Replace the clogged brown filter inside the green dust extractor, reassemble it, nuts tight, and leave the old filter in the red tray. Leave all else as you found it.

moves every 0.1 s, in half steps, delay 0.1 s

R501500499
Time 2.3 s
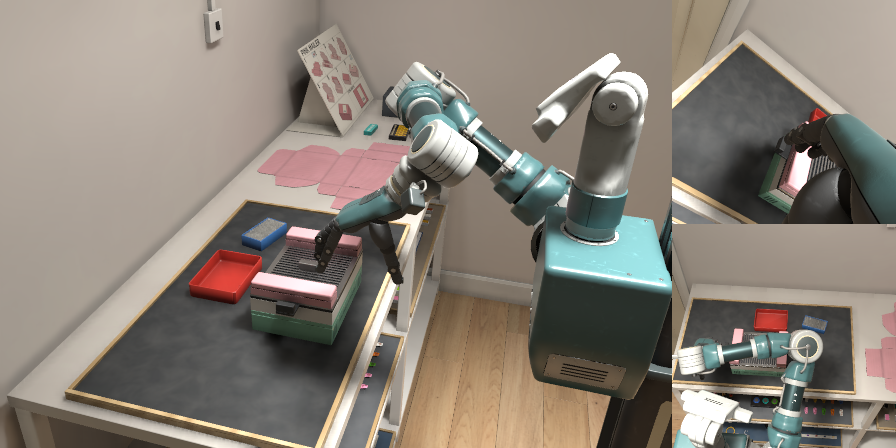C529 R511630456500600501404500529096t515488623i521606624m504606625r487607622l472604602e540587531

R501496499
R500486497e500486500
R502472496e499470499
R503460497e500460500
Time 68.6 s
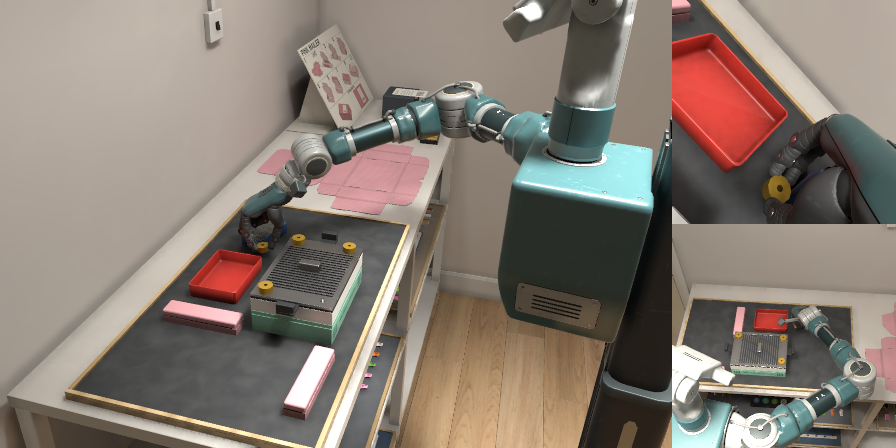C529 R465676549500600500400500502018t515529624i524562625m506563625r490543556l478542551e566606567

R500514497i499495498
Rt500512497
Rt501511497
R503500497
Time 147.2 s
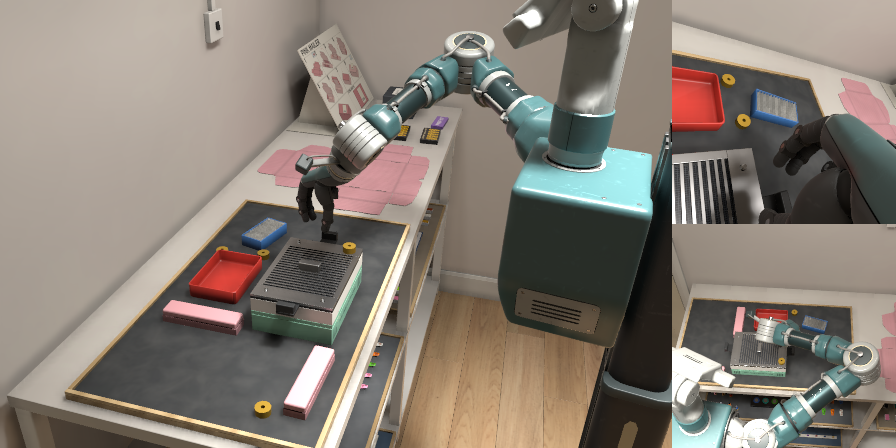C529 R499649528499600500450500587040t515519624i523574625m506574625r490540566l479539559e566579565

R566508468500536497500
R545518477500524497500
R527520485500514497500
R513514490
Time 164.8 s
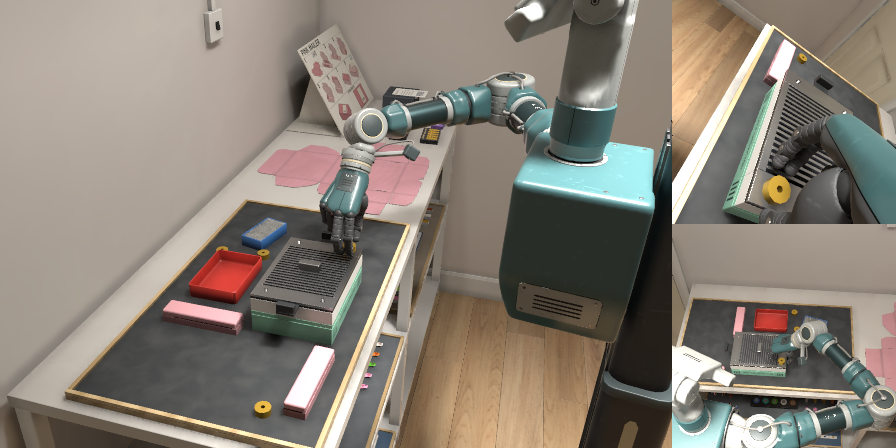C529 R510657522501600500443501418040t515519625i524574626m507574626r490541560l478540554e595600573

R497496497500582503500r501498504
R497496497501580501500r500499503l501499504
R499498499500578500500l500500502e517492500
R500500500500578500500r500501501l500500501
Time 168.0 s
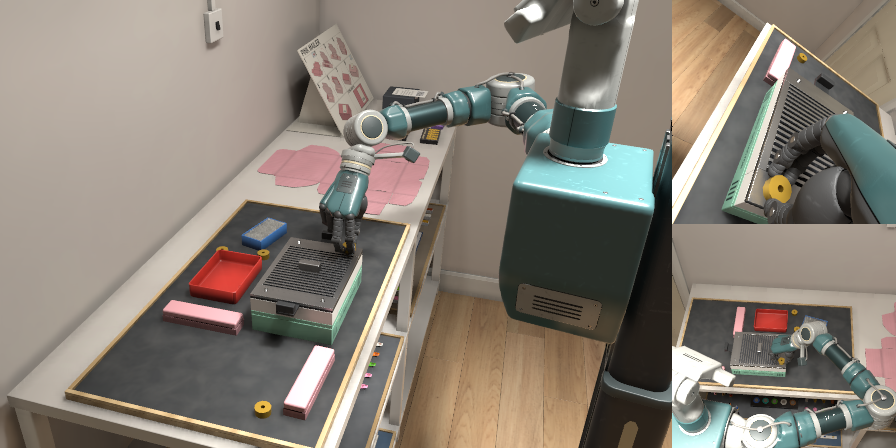C529 R510658522501600501469501405017t514529624i524561625m506563625r490542556l478542551e592600573

R501500499499382499500
R501500499500380500500
R501500499500386500500e406502470
R503500497500418500500
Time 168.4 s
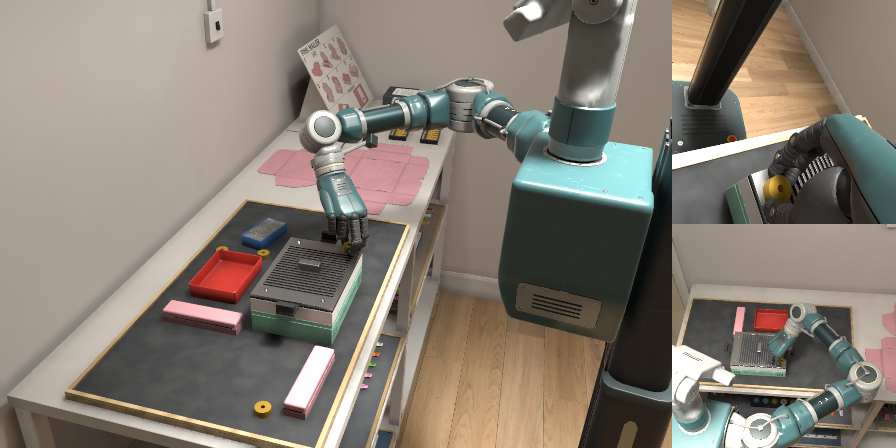C529 R510658522500600499561499421017t514529624i525561625m506562625r490543556l478542551e566602567

R502500496503456500500t502513496i498493498m500494498
R503498497503492500500t500505499i499498499m500498499
R503496497503524500500t499500500i500501500m500501500
R502496496501566501500t499499500i500501500m500502500e548498518
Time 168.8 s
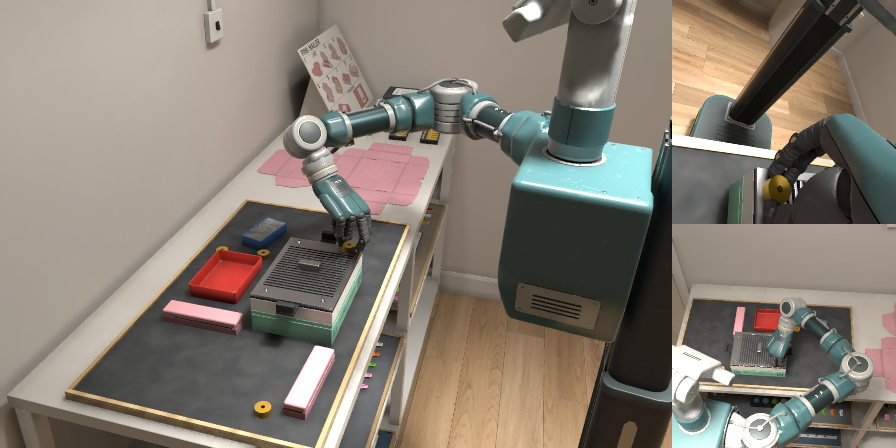C529 R510658522500600500569500428020t514528625i524561625m506563625r490543556l478542551e564602567

R502494496501600501500t500499500i500502500m500502500
R501496499500616500500t501499500i500502500m500503500
R501498499500620500500t501496500i500507500m500506500r500499501l500499501e607492523
R500498497501616501500t502490499i500511500m500509500r500499502l500499504
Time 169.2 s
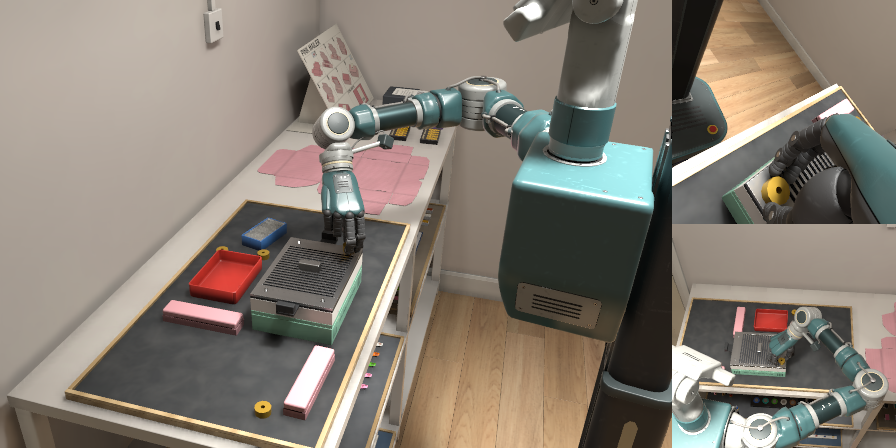C529 R510657522501600500496500400025t514525625i524565626m506567625r490543556l478541551e583601572

R500498494501612501500t501493500r500498506l500499503
R497498494500600503500t501497500r500499504l501499505
R497496497500588503500r500499506l501499504
R499498499501582501500r500499505l501499504
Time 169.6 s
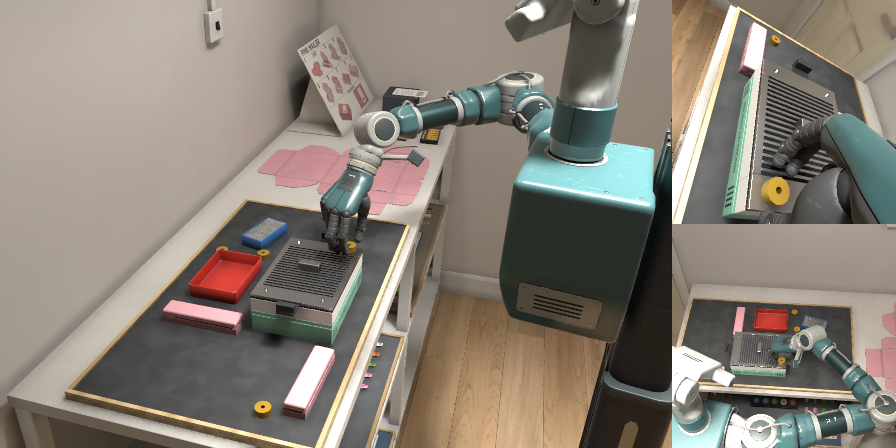C529 R510657522501600500429501430040t515519625i524574626m506574625r490541562l478540557e598600573

R499498499501580501500i499500500r500499503
R499498499501578501500r500500502e510494499
R500500500500578500500l500500501
R499498499500582500500
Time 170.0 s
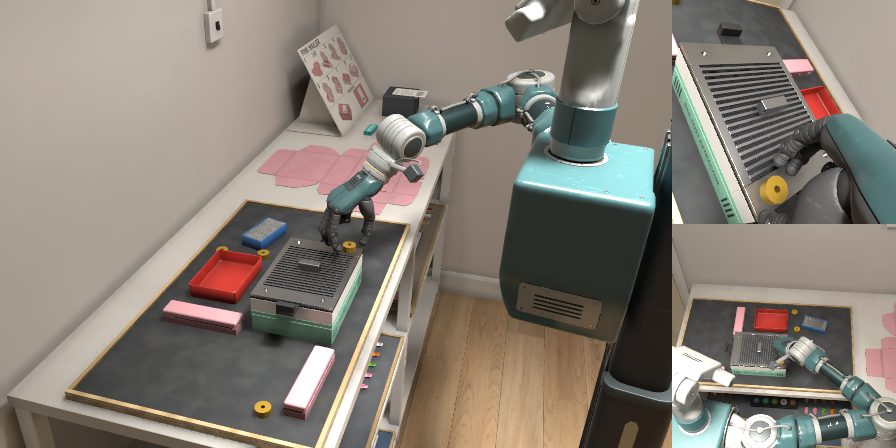C529 R510656522501600500403501474040t515519625i523574626m506574625r490540565l479539559e601599573

R501500499501590501500
R501500499501598501500t500505500i500496500m500496500e436556497
R502500496501608501500t500506500i500495500m500495500
R503504497500618500500i500495500m500495500
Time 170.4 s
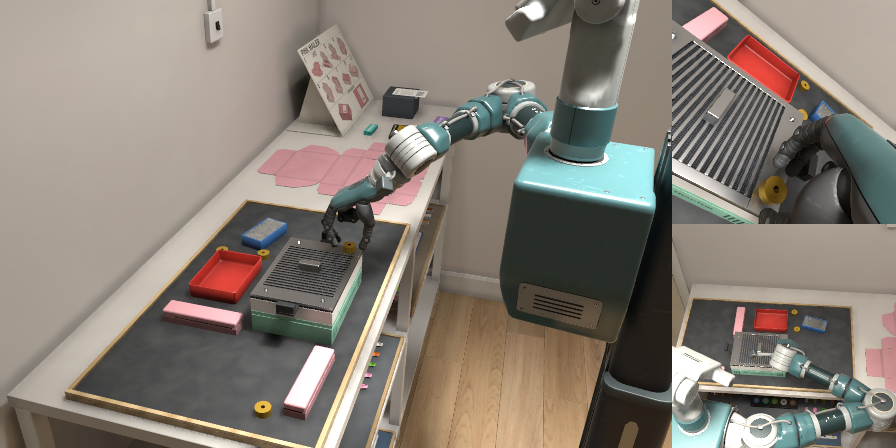C529 R510657523501600499409501542036t515521625i523572626m506572625r490541566l479539560e592604573

R500504497500620500500t500505500i500495500m500495500e369526469
R502506496501604499500t500505500i500495500m500495500e386500467
R502502496504560499500t500505500i500494500m500495500
R503498497503520497500t500505500i500494500m500495500
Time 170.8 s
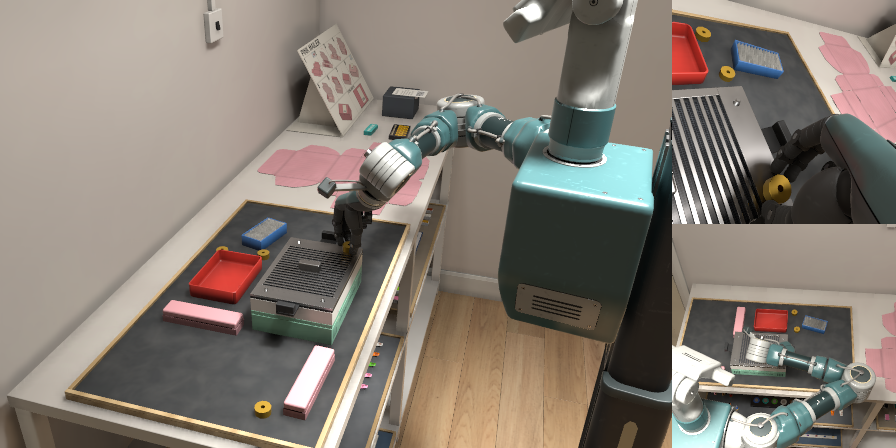C529 R509658522499600500468500595022t515528625i523565626m506565626r490541566l479539560e564610566

R504500499t500500499i500494500m501500500
Rt500503499i500498499m500499499
R500500497501484499500t500510497i499496498m500496498r500500499l500500499e511480506
R501498499500440500500t500517495i499494497m499493497r500500497l501500497e559456524
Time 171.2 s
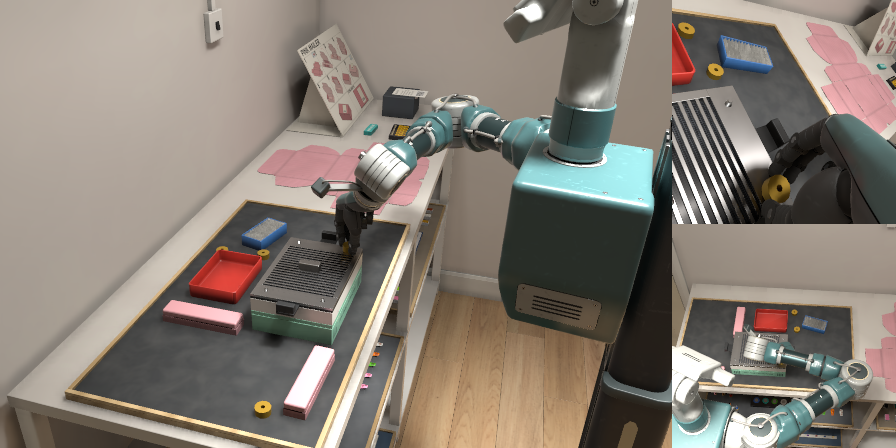C529 R510658522500600500465500594020t516528624i524563625m506564625r490541566l479539560e564608566

R503496500499402499500t500514496i499494498m500495498
R503496500499386499500t501514496m500495498r500500497l501501497
R500496500500386500500t500516496i499492498m500494498r500500497l501500497
R499494499500396503500t499517495m500493497l500500498
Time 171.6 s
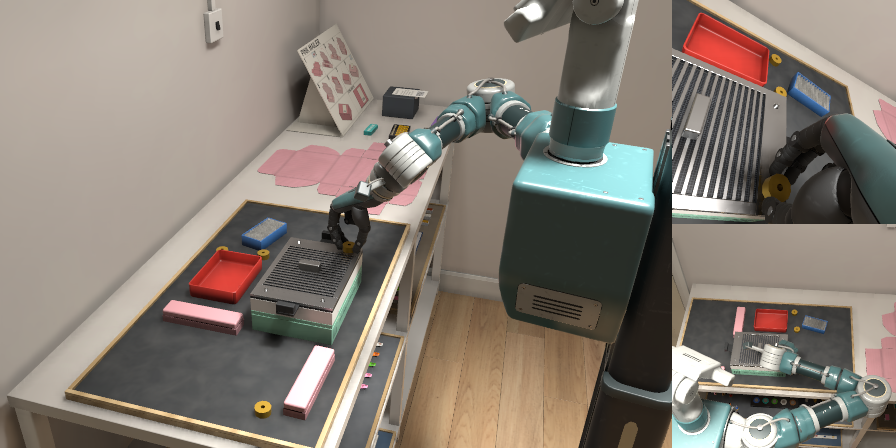C529 R510658522502600500409502541018t517530624i524563625m506563625r490540562l479540556e589603573

R497494500500406503500i498491497r500500497l500500498
R497496500499412501500i498491497l500500498
R497496497499418501500r500501497l500501498
R499496496499420501500
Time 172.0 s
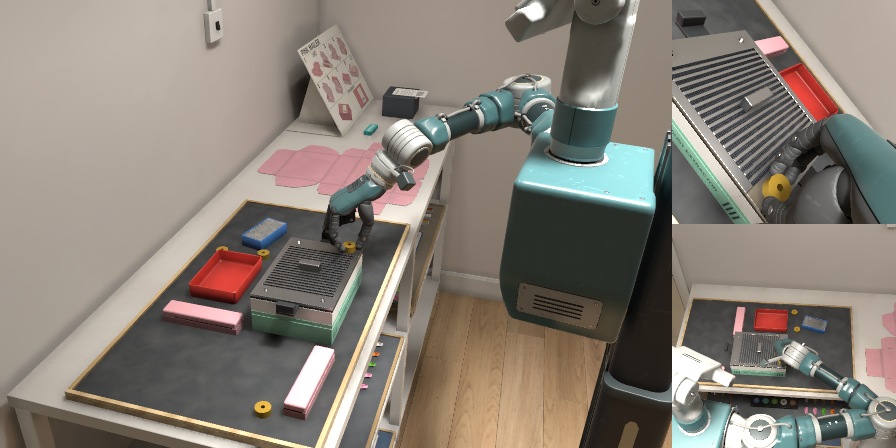C529 R510658522501600500401501483018t517530624i524563625m506563625r490540559l479540553e600601573

R499496496499420501500
R502496496499420501500r499501498l500501499e484496501
R502496496497420500500
R502498496499414499500e452498501
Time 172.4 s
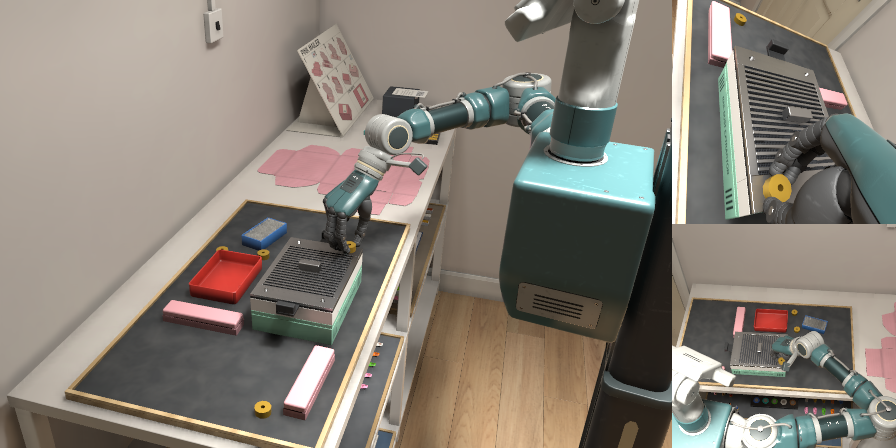C529 R510657522501600500428501431018t515530624i524562625m506563625r490542557l478541552e600600573

R503498497500402500500
R503498497500392500500
R503500497499386499500e403508487
R503500497499382499500
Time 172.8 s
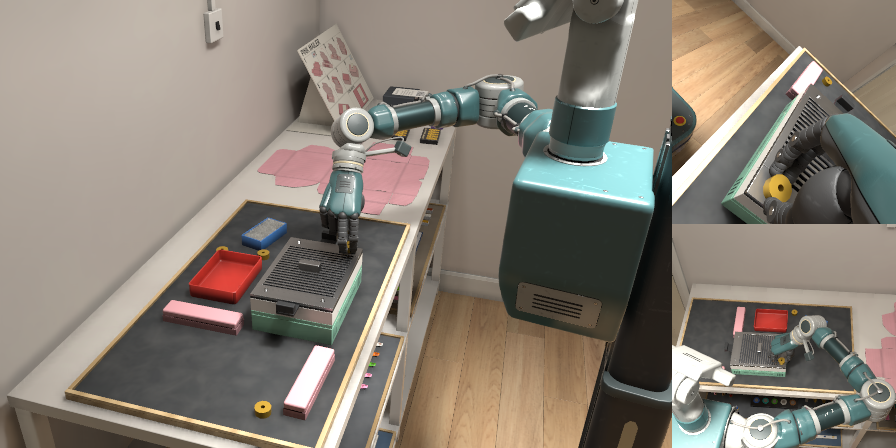C529 R510658523501600500505500400018t515530624i524562625m506563625r490542556l478541552e580602572

R503498497500380500500e397504473
R503500497500392500500
R503500497500426500500
R503498497501462499500t500511497i499495499m500495499r500501500e469496488
